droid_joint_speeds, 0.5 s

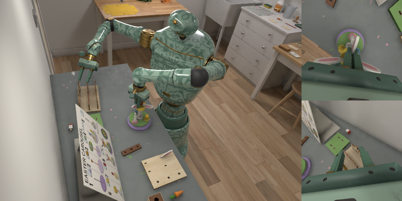R joints 112 94 -109 122 -116 42 5, 506 -391 188, 72 26 -65, 33 -94 -1, 43. L joints 121 5 -112 96 -95 82 60, 444 -25 164, 3 0 -100, 0 -100 0, 4. Torso joints 280. Base. Camera 1162 489 1023, -63 -38 -68, -59 80 10

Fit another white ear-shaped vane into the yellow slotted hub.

[0.00, 0.00, 0.00, 0.00, 0.00, 0.00, 0.00, 0.61, 0.00, 0.01, 0.00, 0.02, -0.01, -0.02, 0.01, 0.83, 0.000, 0.000, 0.000, 0.000]
